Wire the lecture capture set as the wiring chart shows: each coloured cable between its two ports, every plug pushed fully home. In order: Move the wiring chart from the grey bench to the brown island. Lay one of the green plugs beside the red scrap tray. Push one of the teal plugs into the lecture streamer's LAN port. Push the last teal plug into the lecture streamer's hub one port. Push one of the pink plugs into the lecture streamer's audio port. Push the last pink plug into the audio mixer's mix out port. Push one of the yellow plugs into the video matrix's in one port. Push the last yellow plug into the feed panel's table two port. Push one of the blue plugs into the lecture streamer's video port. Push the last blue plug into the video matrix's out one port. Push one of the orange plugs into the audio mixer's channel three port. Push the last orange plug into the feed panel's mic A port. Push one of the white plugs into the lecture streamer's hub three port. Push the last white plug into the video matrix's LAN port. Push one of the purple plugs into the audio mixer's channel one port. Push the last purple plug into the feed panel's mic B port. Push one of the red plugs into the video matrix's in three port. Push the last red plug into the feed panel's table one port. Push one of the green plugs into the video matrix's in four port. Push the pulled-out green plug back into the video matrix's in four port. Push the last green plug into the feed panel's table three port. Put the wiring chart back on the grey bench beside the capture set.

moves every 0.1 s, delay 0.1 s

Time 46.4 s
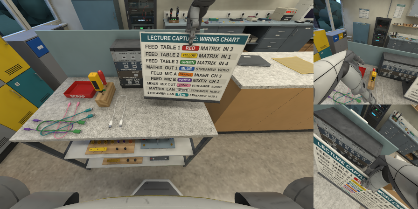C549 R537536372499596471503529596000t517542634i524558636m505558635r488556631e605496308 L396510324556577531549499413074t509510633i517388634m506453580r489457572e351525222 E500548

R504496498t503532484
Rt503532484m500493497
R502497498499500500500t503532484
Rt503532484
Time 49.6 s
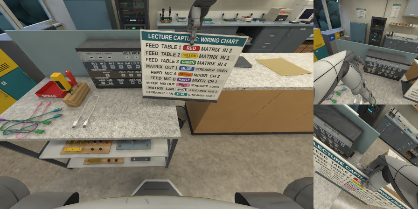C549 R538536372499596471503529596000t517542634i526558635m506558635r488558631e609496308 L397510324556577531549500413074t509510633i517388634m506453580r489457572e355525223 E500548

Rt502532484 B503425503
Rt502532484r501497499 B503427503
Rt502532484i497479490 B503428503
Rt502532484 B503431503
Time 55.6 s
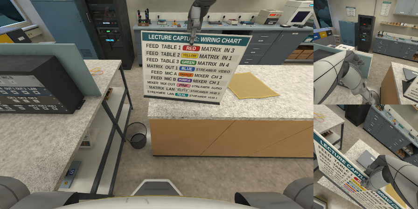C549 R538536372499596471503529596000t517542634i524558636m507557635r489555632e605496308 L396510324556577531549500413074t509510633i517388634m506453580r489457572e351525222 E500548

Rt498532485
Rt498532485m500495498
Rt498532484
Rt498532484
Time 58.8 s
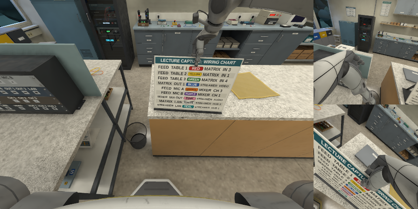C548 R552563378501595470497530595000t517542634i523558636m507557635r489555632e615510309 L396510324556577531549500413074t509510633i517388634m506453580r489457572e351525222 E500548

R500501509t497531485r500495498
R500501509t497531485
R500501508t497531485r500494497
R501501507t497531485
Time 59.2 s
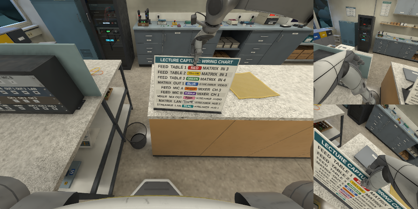C549 R552565383501596470497530595000t517543634i523558636m507558635r489556632e613511311 L396510324556577531549500413074t509510633i517388634m506453580r489457572e351525222 E500548

R501501506t497531485
R500501506t496531485m499494497
R500501506t496531485
R500500505t496531485
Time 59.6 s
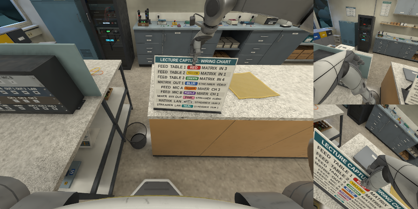C548 R552566386501595470497530595000t517543634i523558636m507558635r488556632e612513313 L396510324556577531549500413074t509510633i517388634m506453580r489457572e351525222 E500548

R500500504t496531485
R500499502t496531485
Rt496531485
R501499500t496531485
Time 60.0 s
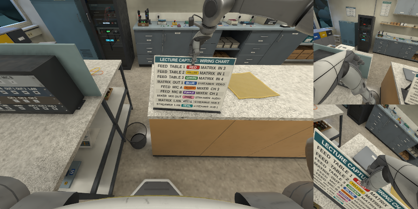C548 R551567388501596470497530595000t517543634i523558636m506558635r488556632e611513314 L396510324556577531549500413074t509510633i517388634m506453580r489457572e351525223 E500548

Rt496531485
Rt495531485
Rt495531485
Rt495531485
Rt495531485i498480490
Rt495531485
Rt495531485
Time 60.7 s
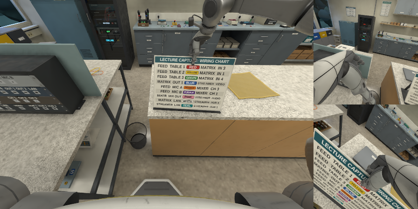C548 R552567388501596471497530596000t517542634i526558636m506557635r488556632e611513314 L396510324556577531549500413074t509510633i517388634m506453580r489457572e351525223 E500548

Rt495531485i495482491r501494497
R501500499t497522491i496487494m500496498r501496498
Rt498507498i499496499m500499500r500499499
R501500499t500499500i501500500m500501500r499500500
Ri501500500r499501500
Rt500499500i501501500m500501500
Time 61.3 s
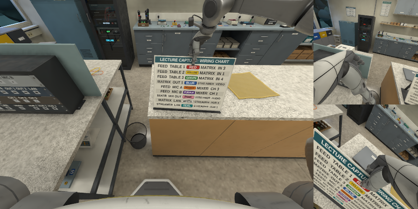C548 R552567388501596471497529596002t517540635i526559636m506558636r488556632e611513314 L396510324556577531549500413074t509510633i517388634m506453580r489457572e351525223 E500548

Rm500501500r500501500
Rt500498500i500504500m500504500r500504500
Rt499494499i500507499m500507500r500508500
Rt498490499i499509499m500510500r501508499
Rt498490500i499510500m500511500r501509499
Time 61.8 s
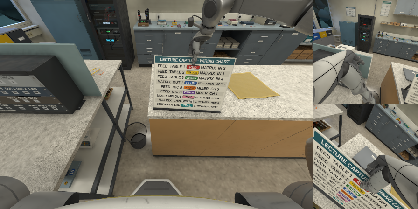C548 R552567388501596471497529596012t516536634i526564635m506564635r488562632e611513314 L396510324556577531549500413074t509510633i517388634m506453580r489457572e351525223 E500548

Rt498490500i499511500m500511500r500509499
Rt498491500i499511500m500511500r500510500
Rr500512501
hold
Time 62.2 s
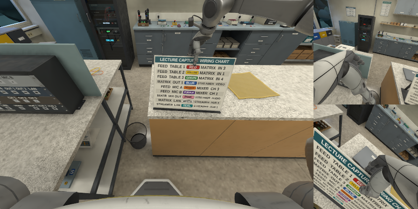C548 R552567388501596471497529596038t514524634i525578635m506578635r489574631e611513314 L396510324556577531549500413074t509510633i517388634m506453580r489457572e351525223 E500548

Rr500505500
hold
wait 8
R501498499
R501491501
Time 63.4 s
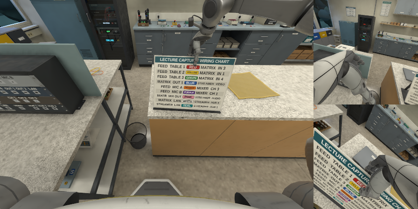C548 R552567388501596471497529596042t514521634i525580635m506580635r489581631e611513314 L396510324556577531549500413074t509510633i517388634m506453580r489457572e351525223 E500548

R501482504
R501475506
R500471507
R500467508
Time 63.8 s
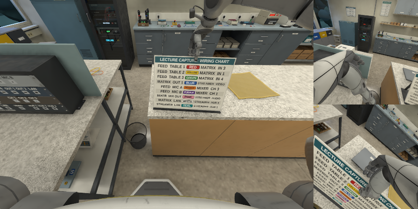C548 R551559390501596471497529596042t514521634i525580635m506580635r489581631e609511315 L396510324556577531549500413074t509510633i517388634m506453580r489457572e351525223 E500548

R504464506501500501500
R517463494501503502500
R532465479502508505500e526486475
R546472464505515510500e548490457
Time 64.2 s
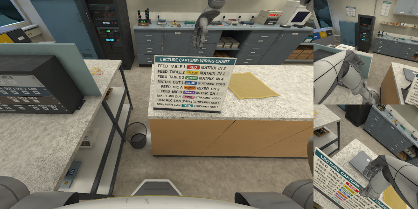C549 R555545390498596471500529596042t514521634i525580635m506580635r489581631e607507313 L397511324556577531549499413074t509510633i517388634m506453580r489457572e352525222 E500548

R553479454507520513500
R556485449508522514500
R554488449509522514500
R553491449510522514500
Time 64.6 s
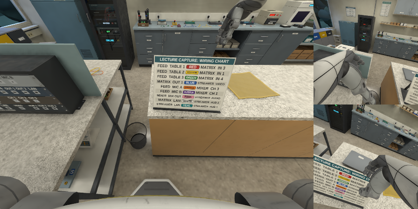C548 R575536373475596487522519596042t514521634i525580635m506580635r489581631e629504291 L396510324556577531549500413074t509510633i517388634m506453580r489457572e351525223 E500548

R552493448510521513500
R552494447511521512500
R552495446512520512500
R552496446513520511500
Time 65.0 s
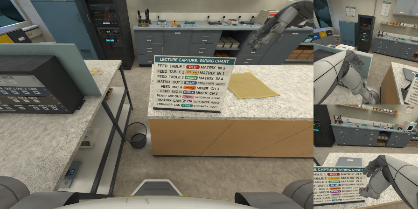C548 R595533353458590513548509587042t514521634i525580635m506580635r489581631e647511257 L396510324556577531549499413074t509510633i517388634m506453580r489457572e351525223 E500548

R549498448513519509500
R542501455512516507500e499526425
R535505463510513505500
R526510473506508503500
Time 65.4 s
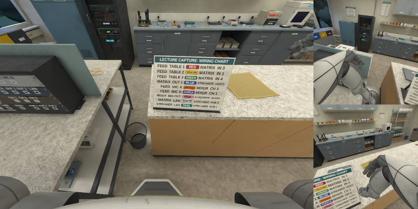C548 R615533333455578543570500572042t514521634i525580635m506580635r489581631e649524216 L396510325556577531549500413074t509510633i517388634m506453580r489457572e351525224 E500548

R518513481502504501500
R509508490
hold
hold
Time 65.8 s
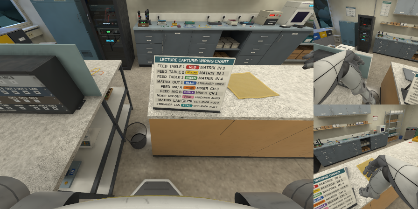C548 R620537328456576547572500569042t514521634i525580635m506580635r489581631e647527207 L396510325556577531549500413074t509510633i517388634m506453580r489457572e351525224 E500548

hold
hold
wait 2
R499499499
hold
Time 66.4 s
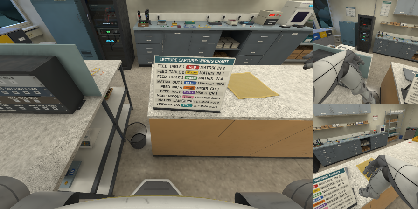C548 R620537328456577546572500569042t514521634i525580635m506580635r489581631e647527208 L396510325556577531549500413074t509510633i517388634m506453580r489457572e351525224 E500548

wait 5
Rt500499500i500502501m500499499
Rt498492501i498511502m499487492r500492497
Rt496480502i495522502m499473475r499472483
Rt496476500i495523499m500470456r500463460
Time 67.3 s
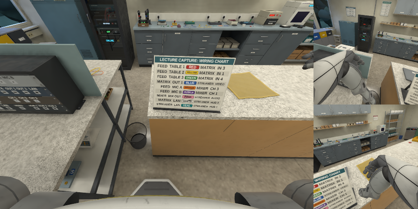C548 R620537328456577546572500569047t513517635i523588637m506571630r489576629e647527208 L396510325556577531549500413074t509510633i517388634m506453580r489457572e351525224 E500548

Rt497478497i494519496m501481459r501473452
Rt498487497m501494476r501491464
Rm501500489r500501482
Rr500500492
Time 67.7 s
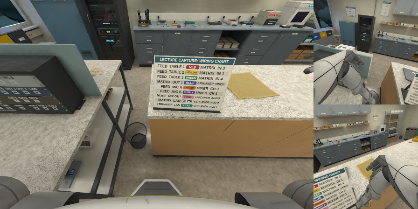C548 R620537328456577546572500569070t509490633i517607636m506547584r489543576e647527208 L396510325556577531549500413074t509510633i517388634m506453580r489457572e351525224 E500548

Rm500500496r500500495
hold
Rm500500499
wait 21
B497502500
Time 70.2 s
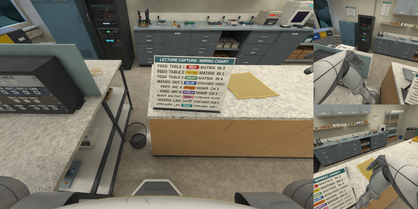C548 R620537328456577546572500569071t509490633i517607636m507547580r489543571e647527208 L396510325556577531549500413074t509510633i517388634m506453580r489457572e351525224 E500548

B491508500
B483515500
B476523500
B468530500
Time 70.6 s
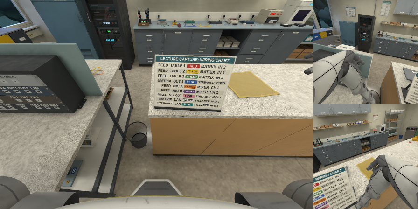C549 R620537328455577546572500569071t509490633i517607636m507547580r489543571e645527206 L396510324556577531549500413074t509510633i517388634m506453580r489457572e350525222 E500548

B461535499
R498499499500500500500 B456540499
B452544500
B450546500
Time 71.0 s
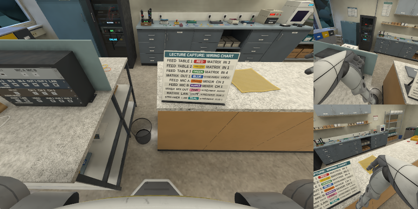C548 R620537328455577546572500569071t509490633i517607636m507547580r489543571e646527207 L396510324556577531549500413074t509510633i517388634m506453580r489457572e351525223 E500548

B448547500
B448547499
B449546500
R500499498 B453543500
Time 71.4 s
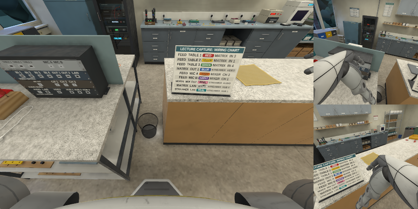C548 R620537328455577546572500569071t509490633i517607636m507547580r489543571e647527208 L396510324556577531549500413074t509510633i517388634m506453580r489457572e351525224 E500548

B457539500
B463534499
B469528500
B476522500
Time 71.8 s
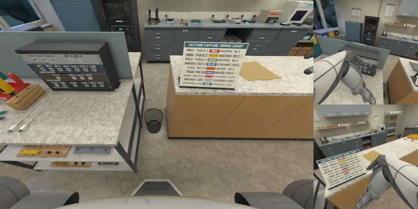C548 R620536328456577546572500569071t509490633i517607636m507547580r489543571e647527208 L396510325556577531549500413074t509510633i517388634m506453580r489457572e352525225 E500548

B484515500
B493507500
B498503500
B500504500
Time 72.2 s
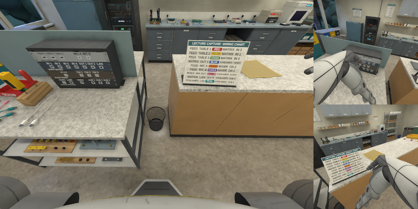C548 R620536328456577547572500569071t509490633i517607636m507547580r489543571e648527209 L397510325556577531549500413074t509510633i517388634m506453580r489457572e352525225 E500548

B500507500
B501511500
B501516500
B500520500
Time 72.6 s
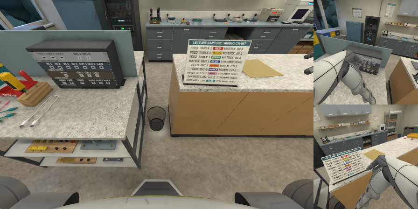C548 R620537328455577546572500569071t509490633i517607636m507547580r489543571e646527207 L396510325556577531549500413074t509510633i517388634m506453580r489457572e350525224 E500548

B500523500
R499499499 B501526500
B501529500
B500533500
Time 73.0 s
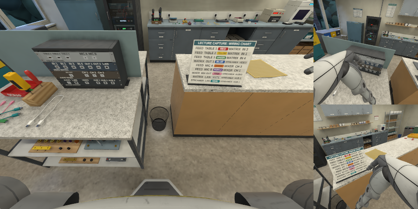C548 R620537328455577546572500569071t509490633i517607636m507547580r489543571e645527208 L396510325556577531549500413074t509510633i517388634m506453580r489457572e349525224 E500548

B500537500
B501540500
B501543500
B501546500
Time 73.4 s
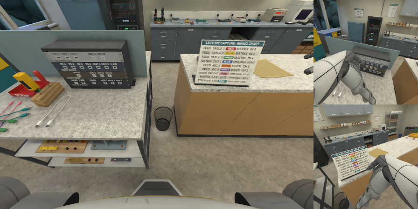C548 R620537328455577546572500569071t509490633i517607636m507547580r489543571e646527208 L396510325556577531549500413074t509510633i517388634m506453580r489457572e351525224 E500548

B501550500
B501553500
B501555500
B501557500
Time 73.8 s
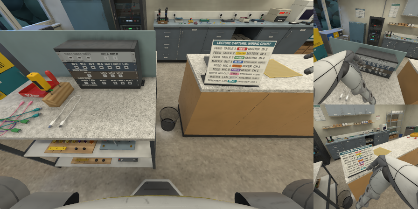C548 R620537328455577546572500569071t509490633i517607636m507547580r489543571e643527208 L396510325556577531549500413074t509510633i517388634m506453580r489457572e348525224 E500548

B501560500
B501563500
B501565500
B501567500
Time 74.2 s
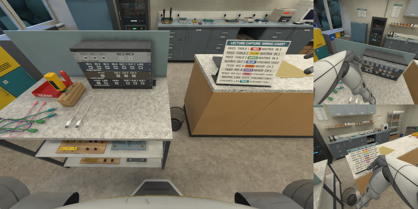C548 R620537328455577546572500569071t509490633i517607636m507547580r489543571e646527208 L396510325556577531549500413074t509510633i517388634m506453580r489457572e351525224 E500548

B501569500
B502571500
B502573500
B501574500
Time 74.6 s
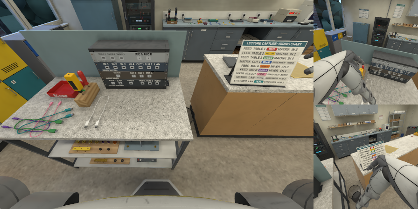C548 R620537328455577546572500569071t509490633i517607636m507547580r489543571e643527208 L396510325556577531549500413074t509510633i517388634m506453580r489457572e347525224 E500548

B501575500
B501576500
B502578500
B502579500
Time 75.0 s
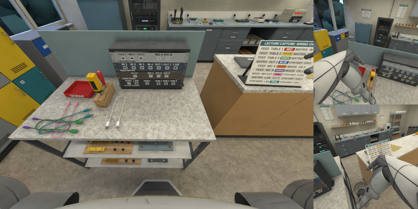C548 R620537328455577546572500569071t509490633i517607636m507547580r489543571e647527208 L396510325556577531549500413074t509510633i517388634m506453580r489457572e351525224 E500548

B502579500
B501580500
B501580500
B501580500
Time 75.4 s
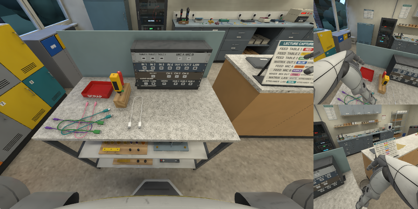C548 R620537328455577546572500569071t509490633i517607636m507547580r489543571e647527207 L396510325556577531549500413074t509510633i517388634m506453580r489457572e351525224 E500548

B502580500
B502580500
B501580500
B501579500
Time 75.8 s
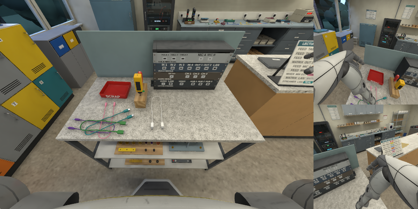C548 R620537328455577546572500569071t509490633i517607636m507547580r489543571e642527208 L396510325556577531549500413074t509510633i517388634m506453580r489457572e347525224 E500548

B501578500
B502577500
B502576500
B501575500
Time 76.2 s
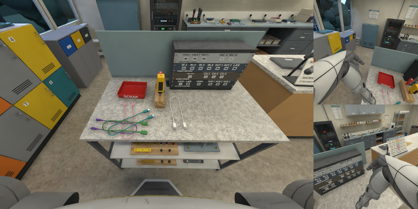C548 R620537328455577546572500569071t509490633i517607636m507547580r489543571e643527208 L396510325556577531549500413074t509510633i517388634m506453580r489457572e347525224 E500548

B501574500
B501572500
B501570500
B501568500
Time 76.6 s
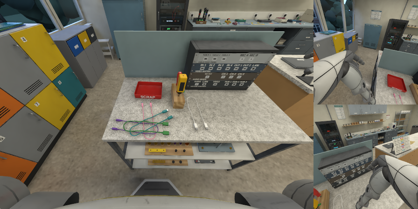C548 R620537328455577546572500569071t509490633i517607636m507547580r489543571e647527208 L396510325556577531549500413074t509510633i517388634m506453580r489457572e351525224 E500548

B502566499
B502564500
B501562500
B501560500
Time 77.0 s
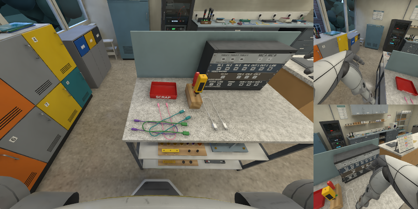C548 R620537328455577546572500569071t509490633i517607636m507547580r489543571e647527208 L396510325556577531549500413074t509510633i517388634m506453580r489457572e351525224 E500548

B501557500
B501554500
B501551500
B501548500
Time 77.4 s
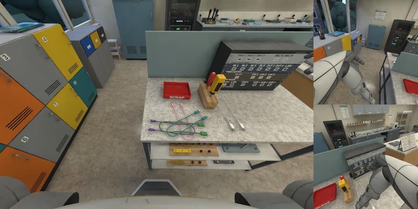C548 R620537328456577546572500569071t509490633i517607636m507547580r489543571e647527208 L396510325556577531549500413074t509510633i517388634m506453580r489457572e351525224 E500548

B500545500
B500542500
B501539500
B501536500
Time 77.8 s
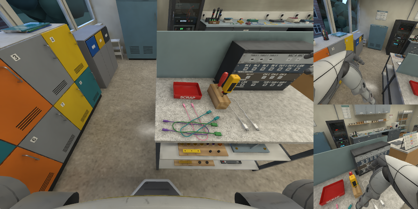C548 R620537328456577546572500569071t509490633i517607636m507547580r489543571e647527207 L396510325556577531549500413074t509510633i517388634m506453580r489457572e351525224 E500548

B501532500
B500528500
B500525500
B500521500
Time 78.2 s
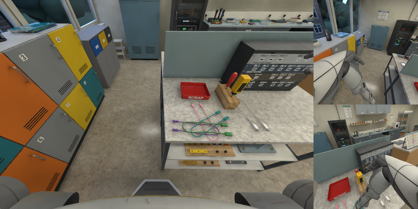C548 R620537328456577546572500569071t509490633i517607636m507547580r489543571e647527207 L396511325556577531549499413074t509510633i517388634m506453580r489457572e352525224 E500548

B501518500
B501514500
B500511500
B500506500
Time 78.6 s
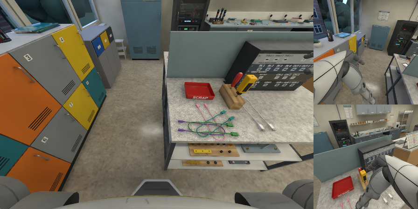C548 R620537328456577546572500569071t509490633i517607636m507547580r489543571e647527208 L396510325556577531549500413074t509510633i517388634m506453580r489457572e351525224 E500548

hold
hold
hold
hold
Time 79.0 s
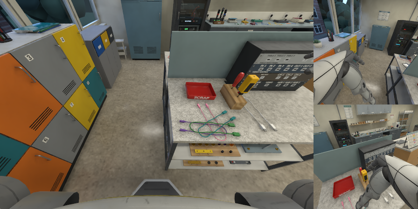C548 R620537328456577546572500569071t509490633i517607636m507547580r489543571e647527208 L396510325556577531549500413074t509510633i517388634m506453580r489457572e351525224 E500548

hold
hold
hold
hold
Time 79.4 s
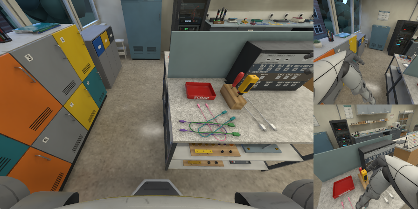C548 R620537328455577546572500569071t509490633i517607636m507547580r489543571e647527208 L396510325556577531549500413074t509510633i517388634m506453580r489457572e351525224 E500548

hold
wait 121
R513500503500502500500t501504501i500501500
R526503507500506500500t501508501i499498500
R531516508499517500500t502510501i500494500
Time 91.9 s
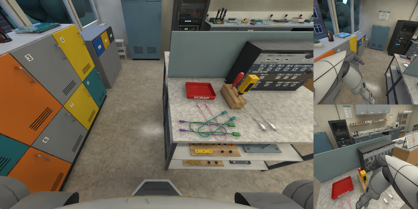C548 R624537329456577547573500568068t509492634i517607636m507547580r489543571e647527208 L396510325556577531549500413074t509510633i517388634m506453580r489457572e351525224 E500548

R527530507499527499500t502510500i500491500e500491506
R518539505499533499500t501509499i500491499e502489514
R509543503499534499500t502509500i500491500e504487525
R500545500499534498500t502510500i500490500e507487538
